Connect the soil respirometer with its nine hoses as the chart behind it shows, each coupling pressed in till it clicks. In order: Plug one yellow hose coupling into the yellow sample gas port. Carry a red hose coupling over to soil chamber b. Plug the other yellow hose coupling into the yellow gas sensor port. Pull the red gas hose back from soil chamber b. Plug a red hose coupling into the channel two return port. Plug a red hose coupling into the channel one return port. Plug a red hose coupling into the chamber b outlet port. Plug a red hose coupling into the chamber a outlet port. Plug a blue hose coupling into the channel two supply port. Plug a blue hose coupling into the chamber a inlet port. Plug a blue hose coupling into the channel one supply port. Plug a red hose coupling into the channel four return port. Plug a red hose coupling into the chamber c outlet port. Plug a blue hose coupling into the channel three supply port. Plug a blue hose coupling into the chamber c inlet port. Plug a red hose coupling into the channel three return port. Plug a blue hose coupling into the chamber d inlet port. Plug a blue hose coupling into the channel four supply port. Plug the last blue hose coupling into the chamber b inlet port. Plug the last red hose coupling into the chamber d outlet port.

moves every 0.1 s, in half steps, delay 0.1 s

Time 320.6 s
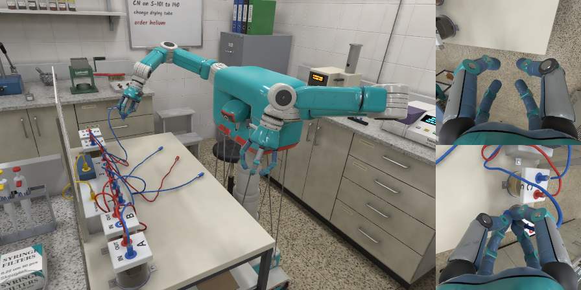C526 R390614552462582456408470524003t500498620i514500621m500514621r494500622e434559641 L529603420474595485524521595034t500524623i523500623m500476623r477500623e616553431

R383510496502490532500
R396520489501492524500i460501457
R417534482500496514500i460501457m499459455
R437542480499498508500i460501457m499459455
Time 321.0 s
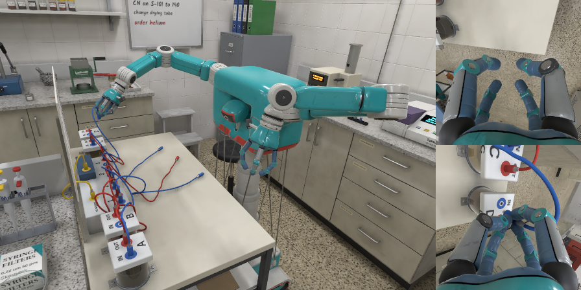C526 R365618551450574455414452516003t500498620i514500621m500514621r494500622e430565633 L529603420474595485524521595034t500524623i523500623m500476623r477500623e616553431

R461536481i460501457m499459455
R478522487t500527473i461501460m499460459r541500450
R491508493t500523479i465501469m499464468r537500460
Rt500521482i468501474m499467472r535500465
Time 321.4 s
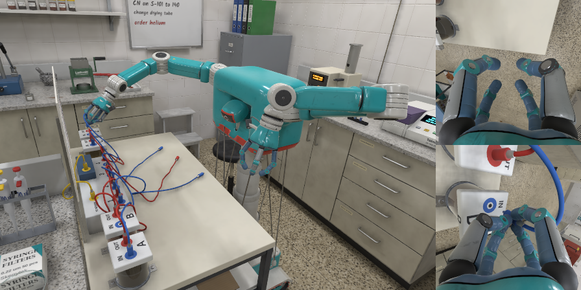C526 R357625548449572454415450516003t500498620i514500621m500514621r494500622e427570628 L529603420474595485524521595034t500524623i523500623m500476623r477500623e616553431

R502498502i468501474m499467472
R502498502i468501474m499467472
Ri468501474m499467472
R506504501502502498500i468501474m499467472
R510512503503504494500i468501474m499467472
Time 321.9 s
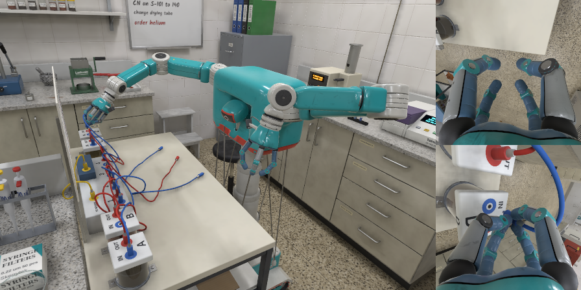C526 R357625548448572454415450516003t500498620i514500621m500515621r494500622e427570628 L529603420474595485524521595034t500524623i523500623m500476623r477500623e616553431

R510518503503504492500i468501474m499467472
R511520505503504492500i468502474m499467472
R506516503i468502474m499467472
R502510502502500498500i468502474m498467472
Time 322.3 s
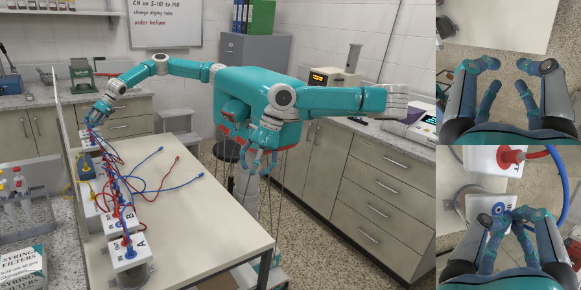C526 R359630548451576457413454518003t500498620i514500621m500515621r494500622e427571627 L529603420474595485524521595034t500524623i523500623m500476623r477500623e616553431

R496508502i468502474m498467472
R494506501i468502474m498467472e499502494
R496508500500500498500i468502474m498467472e499500492
R500510500500500496500i468502474m498467472
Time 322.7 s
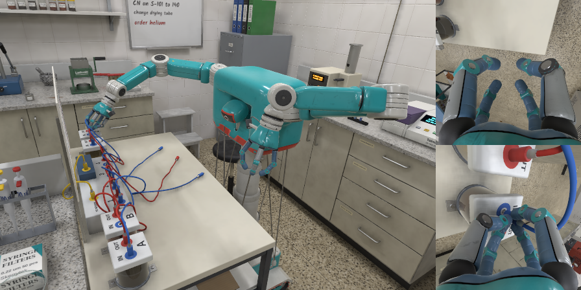C526 R358632549452577458412455517003t500498620i514500621m500515621r494500622e427572626 L529603420474595485524521595034t500524623i523500623m500476623r477500623e616554431

R500518502501500494500t500522480i466502471m498465469r537500462
R500526502501500492500t500525477i463502466m499462464r539500456
R500536500503500492500t500527473i461501460m499460458r541500449
R500540500t500528471i460501457m499459455r542500446
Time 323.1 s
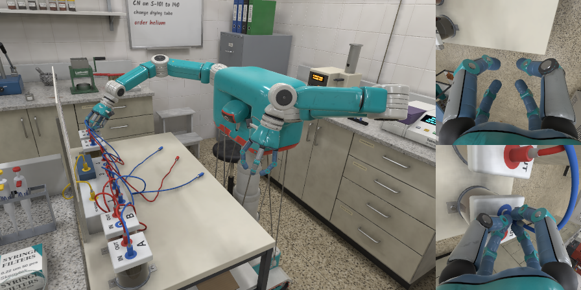C526 R358633549454578457411458518003t500498620i514500621m500515621r494500622e426573625 L530602421474595485524521595034t500524623i523500623m500476623r477500623e616554431

R500540500503500494500i459500456m500459456
R500530502
R500522502504500500500
R502512502502500504500
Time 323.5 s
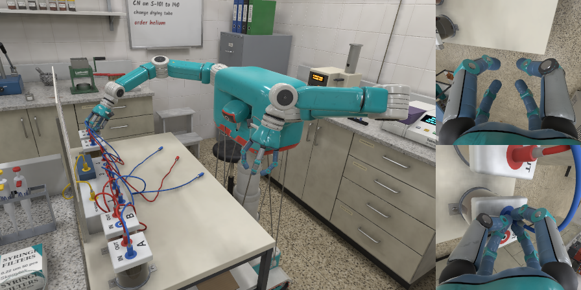C526 R358634549455578457411459518003t500498620i514500621m500515621r494500622e426574624 L530603421474595485524521595034t500524623i523500623m500476623r477500623e616554431

R502506502500500504500
R502504502500500504500
R502502502
hold
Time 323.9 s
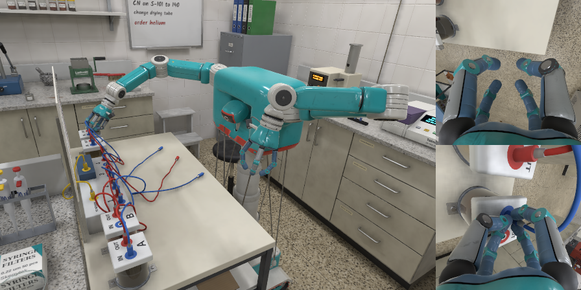C526 R358634549452577457412455518003t500498620i514500621m500515621r494500622e427573626 L529603420474595485524521595034t500524623i523500623m500476623r477500623e616554431

hold
R502496502
R502492502t500523479i465500469m500465469r537500462
Rt500509494i486500492m500485492r516500490
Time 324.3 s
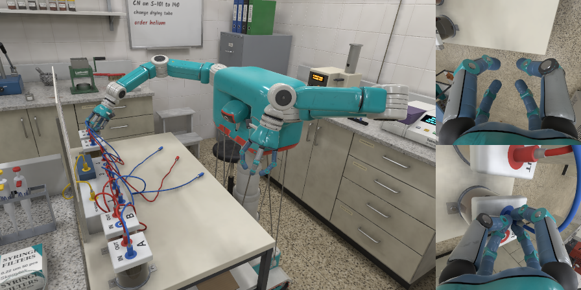C526 R358634549452577458412455517003t500498620i514500621m500515621r494500622e427573626 L529603420474595485524521595034t500524623i523500623m500476623r477500623e616554431

R500492502t500499500i501500500m500501500r499500500
Rt500498500i502500500m500502500r498500500
R500494500t500496500i503500500m500503500r498500499
Rt500496500i503500500m500503500r498500499
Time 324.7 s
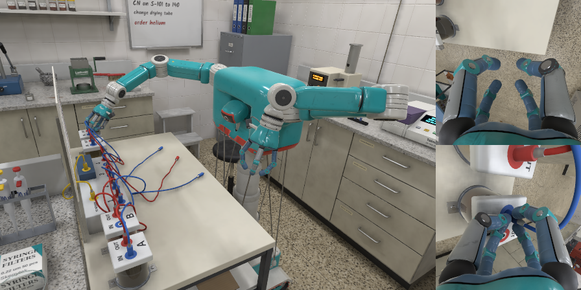C526 R358634549452577458412455517009t500495620i517500622m500518622r490500623e427573626 L529603420474595485524521595034t500524623i523500623m500476623r477500623e616554431

R502494500t500485501i512500500m500512500r487500499
Rt500484503i515500501m500514501r487500500
Rt500486502i510500501m500510500
Ri502500501m500502501
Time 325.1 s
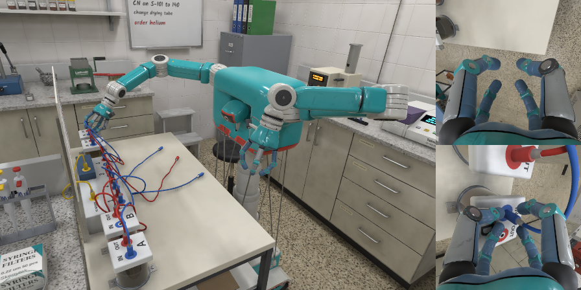C526 R358633549452577457412455517036t500480622i529500623m500530623r479500623e427572626 L529603420474595485524521595034t500524623i523500623m500476623r477500623e616554431

Ri496500500m500496500
R500496502i494500500m500494500
R502494502t500504499i493500498m500493498r507500498
R507484505t500509496i488500495m500488495r514500494
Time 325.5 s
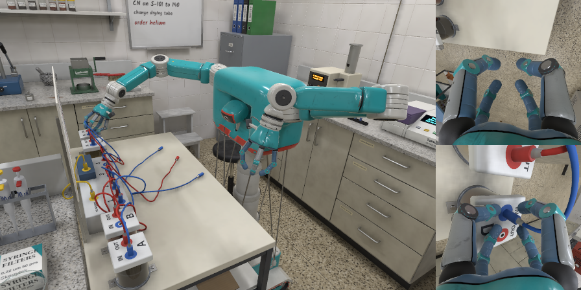C526 R358633549452577458412455518034t500478622i524500623m500525622r478500623e427572626 L529603420474595485524521595034t500524623i523500623m500476623r477500623e616554431

R514474512t500498501i500500501m500499501r498500501
R525460523t500495502r494500502
R534448532i505500503r491500503e518460548
R541440537m500502501
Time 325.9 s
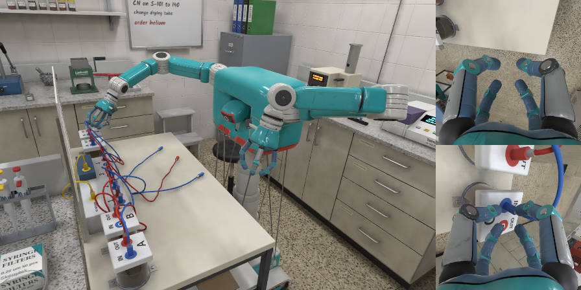C526 R363626553452577457412455518033t500477623i523500623m500523623r478500623e429567633 L529603420474595485524521595034t500524623i523500623m500476623r477500623e616554431

R543440537
R540448533504500500500
R538458528508498497500
R541468521517496494500
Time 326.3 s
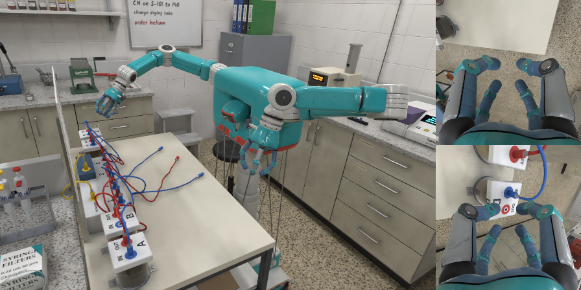C526 R372615560453578459412455516034t500476623i523500623m500524623r477500623e434560642 L529603420474595485524521595034t500524623i523500623m500476623r477500623e616554431

R546476516527494489500
R552486512538490483500
R557496507548488478500
R561508501553486473500e484478433
